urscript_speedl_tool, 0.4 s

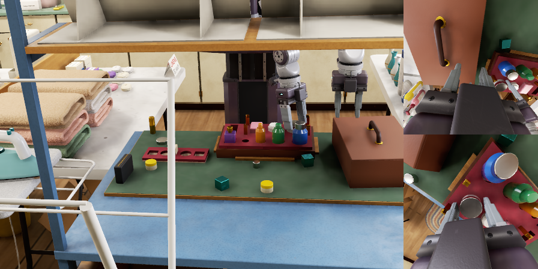R 263 671 1573, 12 98 -13, -75 0 -66, 59. L 392 592 1444, 0 100 0, -99 0 17, 45. Base. Camera 750, -2 40 91, 100 6 0

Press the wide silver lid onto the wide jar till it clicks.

speedl(in_tool([0.011, 0.001, -0.083, 0.00, -0.18, 0.00]), a=5) # right
rq_move(94) # right
speedl(in_tool([0.000, 0.000, 0.000, 0.00, 0.00, 0.00]), a=5) # left
rq_move(133) # left
set_base([0.000, 0.000, 0.000])
